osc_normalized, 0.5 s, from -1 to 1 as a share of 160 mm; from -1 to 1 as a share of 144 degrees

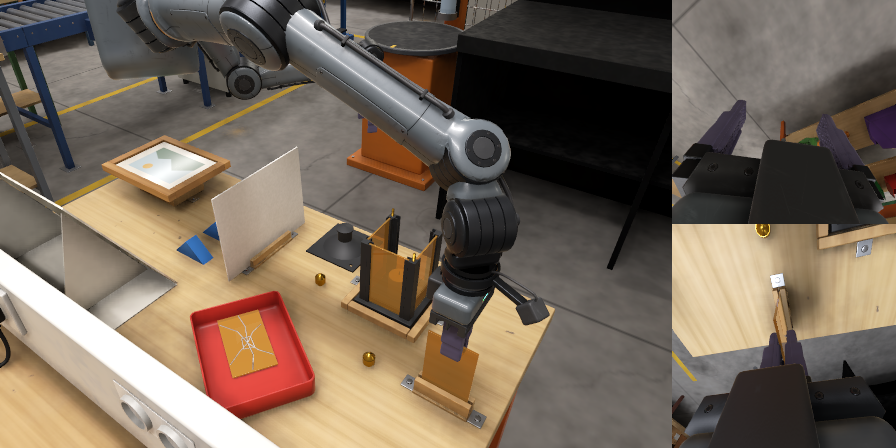R 378 -766 128, 0 0 -100, 76 65 0, 9. L 556 213 2, 0 0 -100, 0 -100 0, 94. Base. Camera 106 -1183 684, 20 78 -59, 97 -25 -1

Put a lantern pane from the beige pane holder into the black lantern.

[0.000, 0.000, 0.122, 0.000, 0.000, 0.000, 1.00, 0.000, 0.000, 0.000, 0.000, 0.000, 0.000, -1.00, 0.000, 0.000, 0.000]
